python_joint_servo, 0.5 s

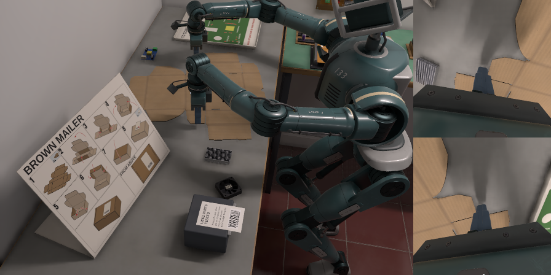R joints 93 40 -86 63 -97 99 -162, 583 -342 32, 1 -12 -99, 6 -99 12, 0. L joints 96 10 -90 62 -89 98 -125, 558 62 34, 0 10 -99, 7 -99 -10, 0. Torso joints 262. Base. Camera 507 1119 946, 1 -73 -69, -100 -3 1
right.servo_j([1.629, 0.702, -1.497, 1.096, -1.695, 1.730, -2.827])
right.gripper.move(0.000)
left.servo_j([1.681, 0.176, -1.578, 1.076, -1.546, 1.715, -2.175])
left.gripper.move(0.000)
torso.move(0.262)
base.move(0.000, 0.000, 0.000)

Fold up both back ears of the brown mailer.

right.servo_j([1.591, 0.693, -1.505, 1.126, -1.707, 1.693, -2.786])
left.servo_j([1.647, 0.136, -1.597, 1.049, -1.568, 1.682, -2.160])
